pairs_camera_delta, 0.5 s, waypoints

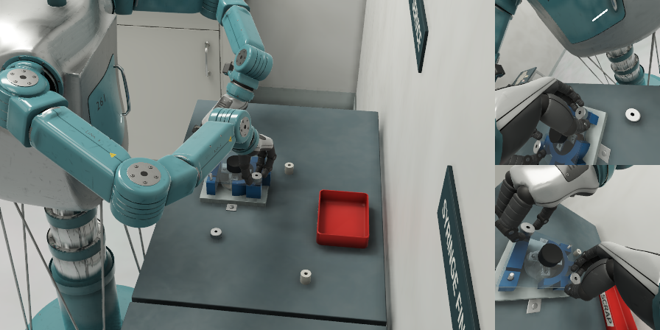R 18 23 1603, -1 80 60, 64 -46 62, 28, tips 15 25 124, 24 68 126, 7 68 125. L -71 -38 1681, 0 79 61, 70 -43 56, 28, tips 15 -26 124, 23 -68 125, 7 -68 125. Base. Camera 1062, 0 -80 -61

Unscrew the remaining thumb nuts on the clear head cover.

R: position x=+3 y=+0 z=-2 rotation rx=+0.0 ry=+29.7 rz=+22.2 grip=+1 thumb thumb_x=+0 thumb_y=+0 thumb_z=+0 index index_x=+0 index_y=+0 index_z=+0 middle middle_x=+0 middle_y=+1 middle_z=+0 | L: position x=+0 y=+1 z=-1 rotation rx=-0.4 ry=+28.6 rz=+22.1 grip=-1 thumb thumb_x=+0 thumb_y=+0 thumb_z=+0 index index_x=+0 index_y=+0 index_z=+0 middle middle_x=+0 middle_y=+0 middle_z=+0
